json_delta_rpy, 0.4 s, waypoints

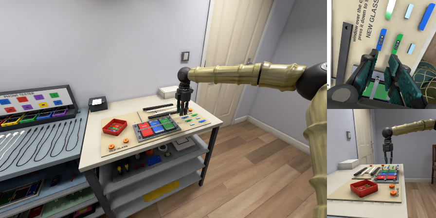R 797 -157 79, -1 1 -100, -93 -36 1, 24. Camera 141 -5 475, 87 -4 -50, -5 -100 0

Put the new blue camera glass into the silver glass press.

{"arm": {"position": {"x": 25.2, "y": -29.5, "z": -18.4}, "rotation": {"roll": -0.3, "pitch": -0.3, "yaw": 0.0}}}
